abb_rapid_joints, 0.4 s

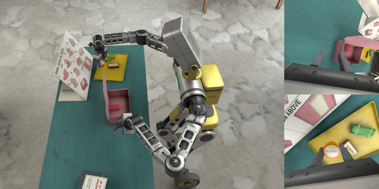R joints 79 48 -77 51 82 -89 32, 550 -439 79, 1 0 -100, -50 -87 -1, 49. L joints 85 62 -87 124 -100 58 -109, 436 141 149, 36 -42 -83, 2 -89 46, 44. Torso joints 378. Base. Camera 386 942 1422, -5 -62 -78, -100 10 -1
T_ROB_R: MoveAbsJ [79.0,48.1,-77.0,51.1,81.5,-88.6,31.9], vmax, fine, tool0;
T_ROB_R: g_MoveTo 49.2;
T_ROB_L: MoveAbsJ [85.4,61.6,-86.7,123.8,-100.4,57.7,-109.3], vmax, fine, tool0;
T_ROB_L: g_MoveTo 43.7;
Set_torso [378.5];
Set_base [0.0,0.0,0.0];

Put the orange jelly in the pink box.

T_ROB_R: MoveAbsJ [79.9,56.4,-74.1,80.4,83.5,-96.6,45.2], vmax, fine, tool0;
T_ROB_R: g_MoveTo 47.9;
